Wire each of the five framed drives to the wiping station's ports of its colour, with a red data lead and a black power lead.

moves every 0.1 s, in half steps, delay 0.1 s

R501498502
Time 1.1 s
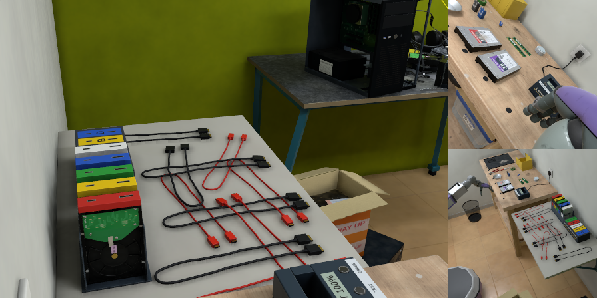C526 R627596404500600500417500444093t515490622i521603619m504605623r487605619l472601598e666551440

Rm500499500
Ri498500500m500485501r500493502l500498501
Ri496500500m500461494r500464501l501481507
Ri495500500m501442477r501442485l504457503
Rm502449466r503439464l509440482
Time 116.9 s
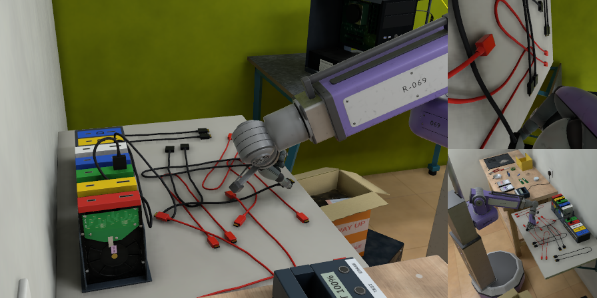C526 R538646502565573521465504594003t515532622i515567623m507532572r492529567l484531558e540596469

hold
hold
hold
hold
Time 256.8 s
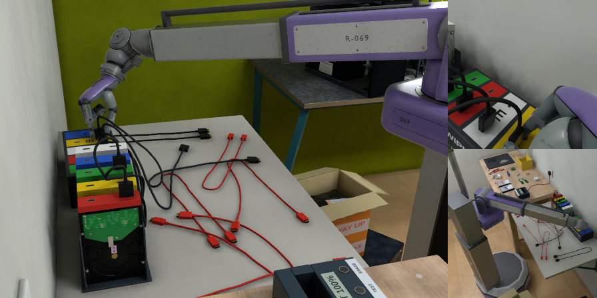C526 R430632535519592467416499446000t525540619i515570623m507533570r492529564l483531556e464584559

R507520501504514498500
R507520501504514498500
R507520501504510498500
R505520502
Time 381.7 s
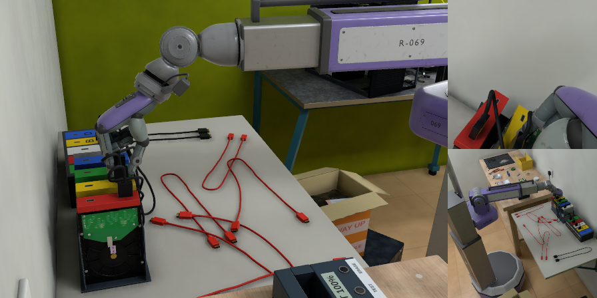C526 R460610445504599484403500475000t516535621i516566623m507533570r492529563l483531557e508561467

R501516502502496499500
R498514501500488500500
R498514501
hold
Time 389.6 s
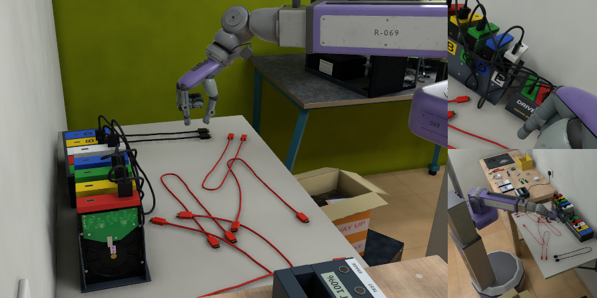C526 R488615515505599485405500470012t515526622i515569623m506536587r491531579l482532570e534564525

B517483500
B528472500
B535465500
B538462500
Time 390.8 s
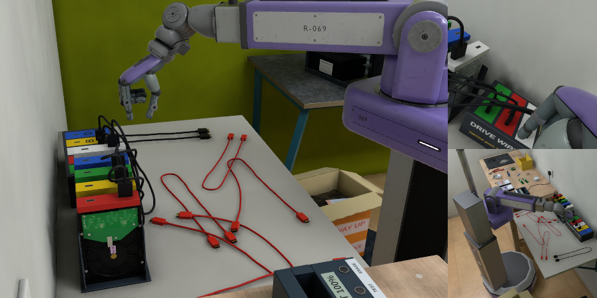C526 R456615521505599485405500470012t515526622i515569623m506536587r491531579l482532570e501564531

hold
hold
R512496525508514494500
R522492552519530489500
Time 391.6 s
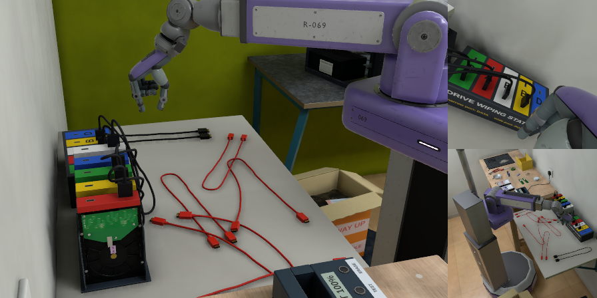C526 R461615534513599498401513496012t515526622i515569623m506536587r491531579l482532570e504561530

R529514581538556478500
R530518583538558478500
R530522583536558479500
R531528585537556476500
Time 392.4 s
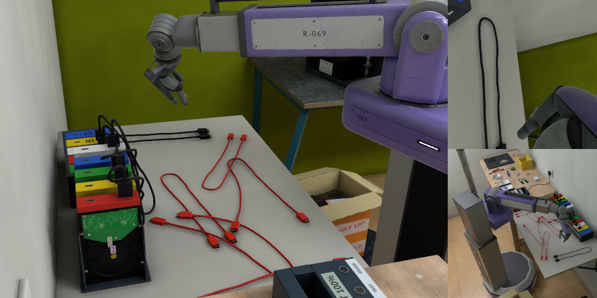C526 R475624569552583518440521577012t515526622i515569623m506536587r491531579l482532570e492570531

R530560588535554477500
R529568581533550480500
R525572568525538484500
R518570549517524490500
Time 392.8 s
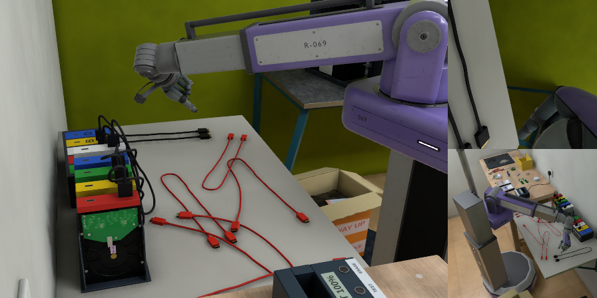C526 R482636585569571514473508596012t515526622i515569623m506536587r491531579l482532570e481586541

R511562528508512494500
R509548514
R504528505
hold
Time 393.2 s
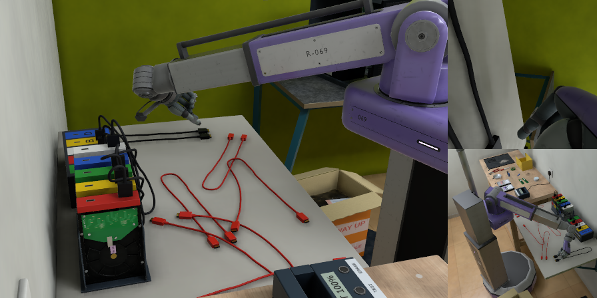C526 R484646591573567511481504598012t515526622i515569623m506536587r491531579l482532570e477600548

hold
hold
hold
R489512496500500504500t500498500i500501500
R481524491499500507500t500497500i500503500
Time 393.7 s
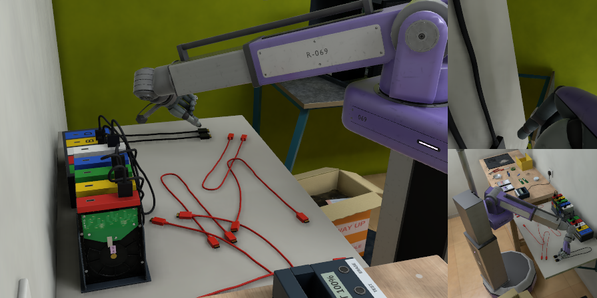C526 R484648591573568512481504598012t515526622i515569623m506536587r491531579l482532570e477602548

R483528492
R492522497
R500514500
R502508499
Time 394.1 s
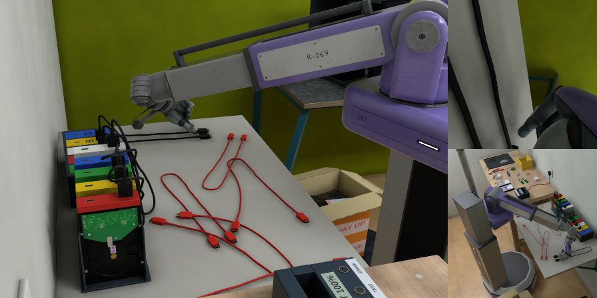C526 R481653590571570511480504598016t515524622i515572623m506537587r491531579l482532570e475605547

R502504499
R502500499
R512498501
R521498503
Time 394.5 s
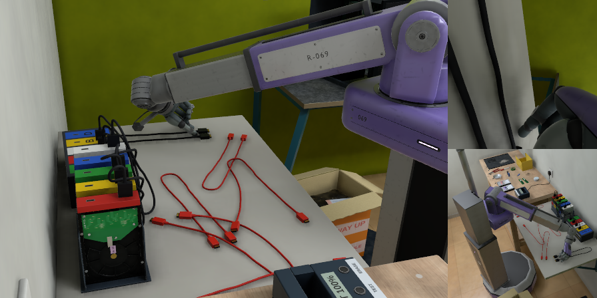C526 R481654590571570511480504598016t515524622i515572623m506537587r491531579l482532570e475606547

R527500505
R527500505
R517502503
R509504500
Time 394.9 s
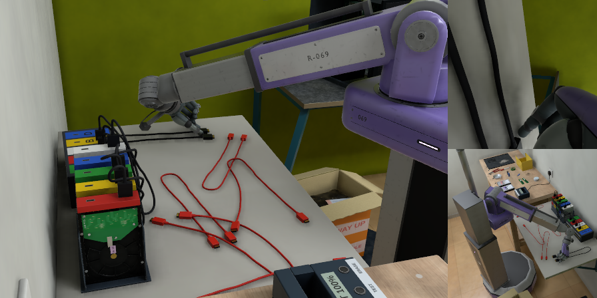C526 R486654591571570511481504598016t515524622i515572623m506537587r491531579l482532570e479606548

R502504499
hold
Ri501500500
hold
R502504499498500501500
Rt501500500
Rt501501500
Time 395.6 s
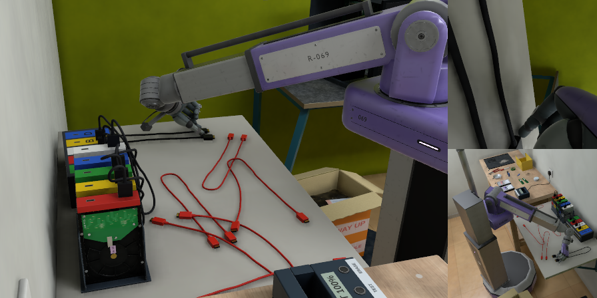C526 R486654591571570512480503598016t515524622i514572623m506537587r491531579l482532570e480606548

Rt501507499i501494500m500499498r500500498l500500499
Rt501513497i502488499m500498496r500499496l501499497
Rt502516496i503484498m500498496l502499496
Rt502514496i503483497m500498496r500499496l502499496
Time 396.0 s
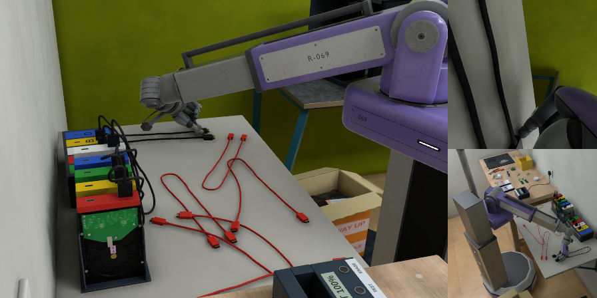C526 R486654591570570512480503598006t515532620i515570623m506535584r491531576l482531568e480606548

Ri503484497m500498496r500499496l502500496
Ri503483497m500499496r500499496l501499496
R501500497m500499496r500499496l501499496
R499494498t501510497m500499496r500499496l500499496
R499486498t501511497i503483497m500499496r500499496
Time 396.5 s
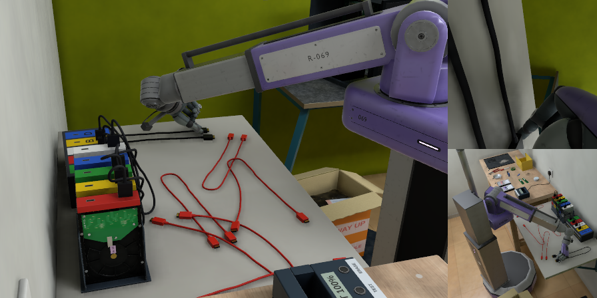C526 R487654591570570512480503598002t516534620i515568623m507533579r492529572l484530562e480606548

R499476498t500511497i501488498m500499496r500499496l500500498
R502466499t501508498i500494499m500499496r500499496
R502456499t501508498i500497500m500500497l500501499
R500460500r500501498l500501500
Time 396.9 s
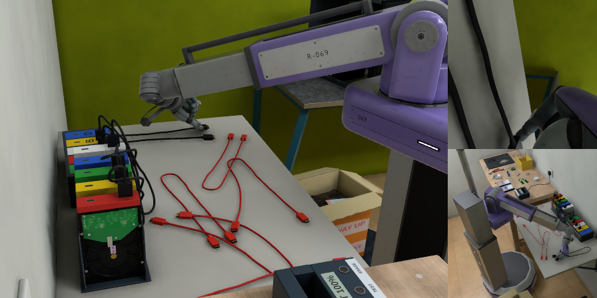C526 R486650591570570511480504598003t515531622i516565623m507532574r492528568l483530559e480602548

R499476498m500501500l500501501
Rl501501502
hold
hold
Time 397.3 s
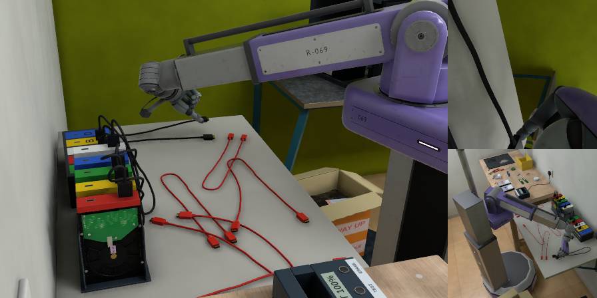C526 R486645591570570511480504598003t515532622i516566623m507533573r492529567l483531559e480598548

R491474491496496502500t501511496i500491498m500500501r500500498
R478448482492490506500t502515494i501487497m500500499r500500497
R463436469477476513500i502486497m500500498l500500499
R452442459465464519500i502485497r500500496
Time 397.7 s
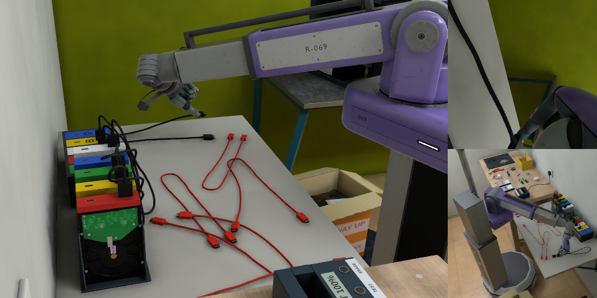C526 R484640590569571511477506597002t516533621i515567623m507533573r492529567l484531559e480593547

R445450453458456524500t501515494i502483496m500499498
R442458452455454526500t502518493i503479495
R441464450455452526500t502521491i504476493
R439466451455452526500t503524489i505473492m500500499
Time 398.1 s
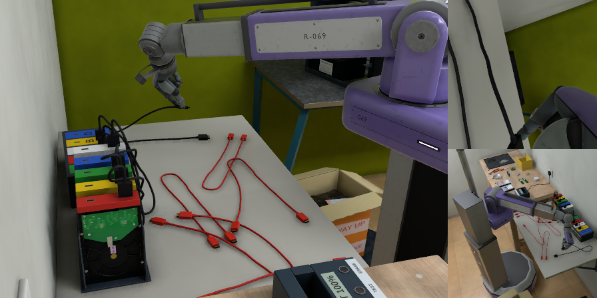C526 R472630580553584507447527580001t516533621i515567623m507532571r492529564l483531557e484577545

R439470451453454527500t503527487i505470490l501500500
R438474454453454527500t504530485i504467488
R438476454453454527500
R438478454455454526500t507529485
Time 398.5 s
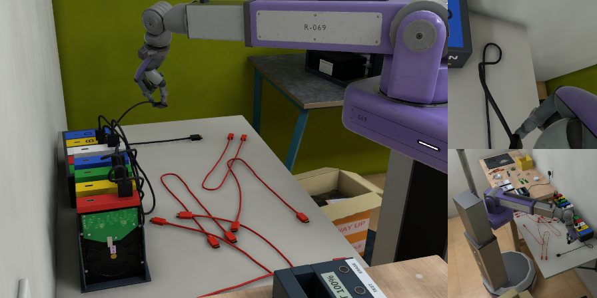C526 R459625570538592495421536549000t514534621i517566623m507532570r492529564l483531557e486567549

R436480453453454527500
R436484453453454527500
R436488453453456527500t502524488i505473487
R436490453453454527500t502521490i505475487
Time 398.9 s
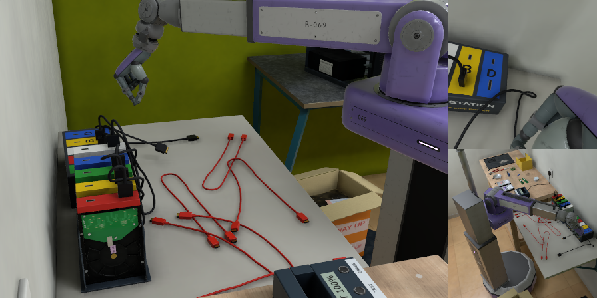C526 R446622560527593476405530511000t518545616i517553620m507532570r492529564l483531556e482565558

R437494455455456526500t497490505i499503501m499504517r499502514l499501514
R458498471468470517500t498493505i499500500
Rt498497504i500499500
Rt499502502i500497500
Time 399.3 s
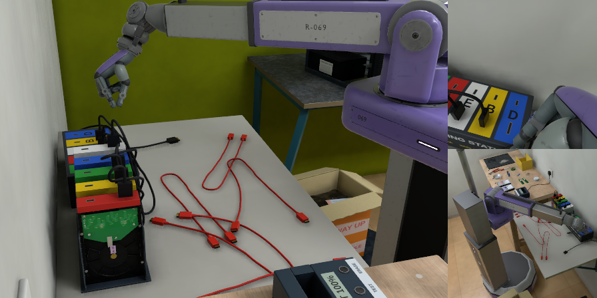C526 R436621553522589461403516482000t516540620i517555621m506535582r492530575l482531566e473570567

R502500499t499505500
R502498499500500500500t500505498i501496499m500500499r500500498l501500500
Rt500506498i501495499m501498496r500499496l501500497
Rt500506498l501499497
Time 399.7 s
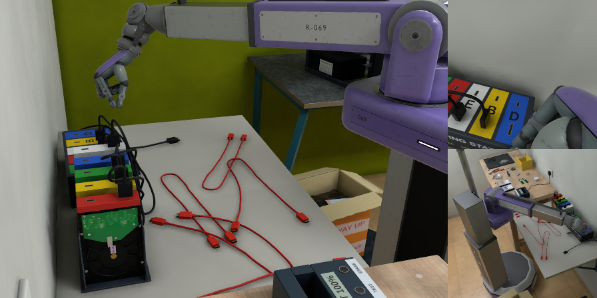C526 R436621553522589459403515481000t516541622i517552620m506537586r492531578l482532570e473571568

Rt500506498m501498496r500499496l501499497
Rm500498496r500499496l501500497
Ri500496499m500498496r500499496
Rm500498496
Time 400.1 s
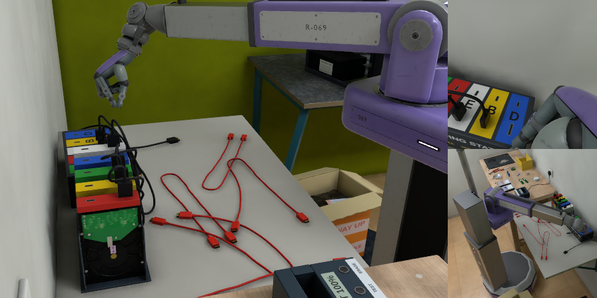C526 R436621553522589459403515481000t516540622i518552620m507536583r492530574l483531566e473571568

Rm500498496r500500497
hold
Rm500499497
Ri501497499
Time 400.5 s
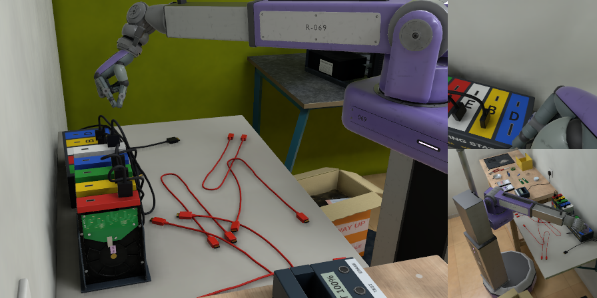C526 R436621553522589459403516481000t516540622i517551620m506535581r492530571l483531564e473571568

hold
hold
hold
hold
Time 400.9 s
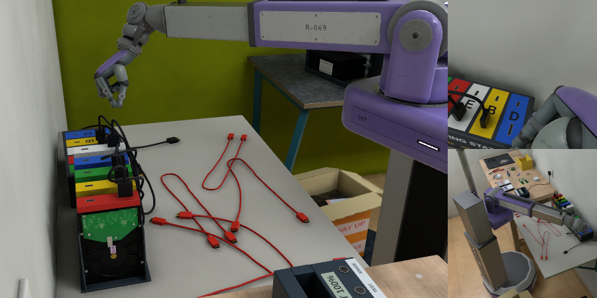C526 R436621553522589459403516481000t516541622i518552620m506535580r492530571l483531564e473571568

Rt500505498
Ri500497499
hold
hold
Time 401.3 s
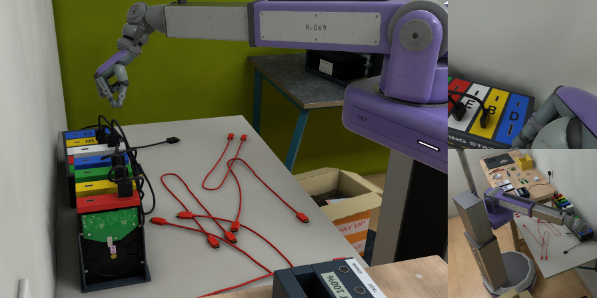C526 R436621553522589459403516481000t516540622i518552620m506535580r492530571l483531564e473571568

hold
Ri501498499
hold
hold
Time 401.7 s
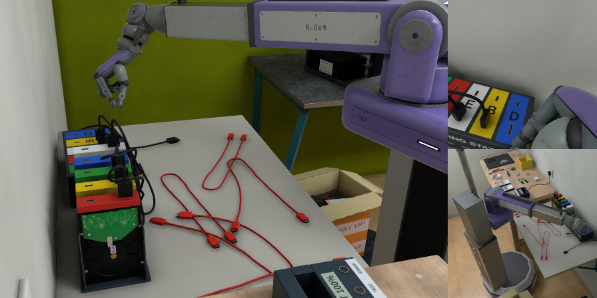C526 R436621553522589459403516481000t516541622i518552620m506535580r492530571l483531564e473571568

hold
hold
Rt499499500i498507502m500502507r499502507l499501507
Rt499501500i499504501
R506494499502502499500t499494500i499507502m500501503r500501503l500500503
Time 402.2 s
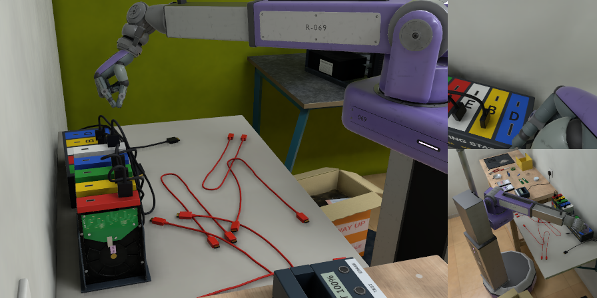C526 R436621553522589459403516481000t516541622i518554620m506535581r492530573l483531565e473571568

R527480496510506498500t499491500i499507501m500501502r500500501l500501502
R549470497521514492500t499488500i498510502m500500502
R566480500536526487500t499489500i498509501m500500502
R569496505548534484500t500493500
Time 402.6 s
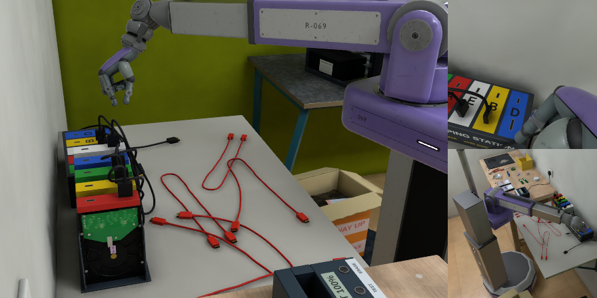C526 R439619553522590462403517484000t515534622i517562622m506536585r491531578l482532569e477567565

R566512509555538481500m500500501
R559520512555540481500t501499500
R552526516555540481500
R547532520557540480500
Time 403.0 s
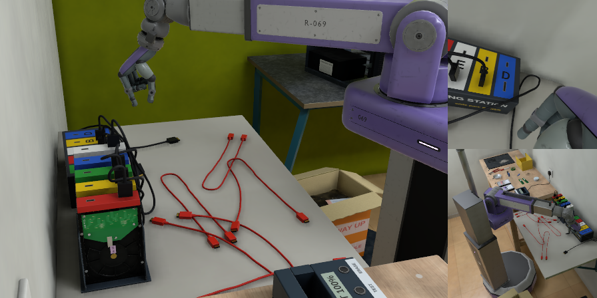C526 R453620555528595489406530519012t515526622i515569623m506536587r491531578l482533570e488562547

R542536522557540480500
R536540525557538480500
R530546526557538480500
R525554530557540480500
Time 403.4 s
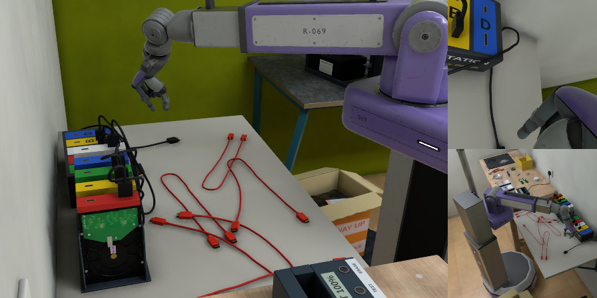C526 R462625560539591511418529550012t515526622i515569623m506536587r491531578l482533570e489569533

R518562534557540480500
R509568538552538480500
R499574536543530484500
R492572530530520488500
